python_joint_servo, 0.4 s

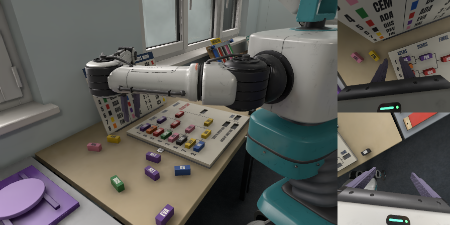R joints 98 88 -81 117 -82 105 -138, 340 -419 175, 0 0 -100, -19 -98 0, 128. L joints 90 50 -91 82 88 -86 46, 548 329 87, 7 1 -100, 25 -97 0, 43. Torso joints 308. Base. Camera -248 570 488, 80 -42 -43, -48 -88 -4
right.servo_j([1.715, 1.533, -1.420, 2.048, -1.425, 1.827, -2.410])
right.gripper.move(0.128)
left.servo_j([1.579, 0.875, -1.591, 1.426, 1.531, -1.505, 0.801])
left.gripper.move(0.043)
torso.move(0.308)
base.move(0.000, 0.000, 0.000)

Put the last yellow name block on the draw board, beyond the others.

right.servo_j([1.713, 1.534, -1.422, 2.050, -1.427, 1.824, -2.411])
left.servo_j([1.545, 0.955, -1.574, 1.236, 1.565, -1.539, 1.043])
torso.move(0.309)
